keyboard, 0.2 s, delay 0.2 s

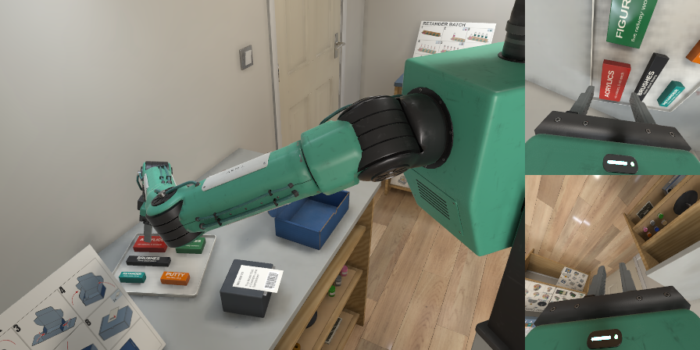R 576 710 1106, -12 92 36, -95 0 -31, 26. L -395 759 978, -27 96 3, -11 0 -99, 68. Base. Camera 1649, -4 52 86, 100 7 0

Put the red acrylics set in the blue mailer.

-
